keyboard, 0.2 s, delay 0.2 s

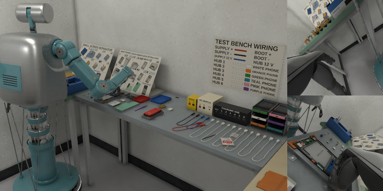R -214 728 1924, -5 100 5, -74 -7 66, 6, tips 17 32 106, 18 62 107, 7 44 74. L -938 823 1930, 0 100 0, -44 0 -90, 96, tips 15 12 123, 21 -106 124, 4 -106 125. Base. Camera 1543, 0 36 93, 100 1 0

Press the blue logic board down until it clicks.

R> d1 f4 s1
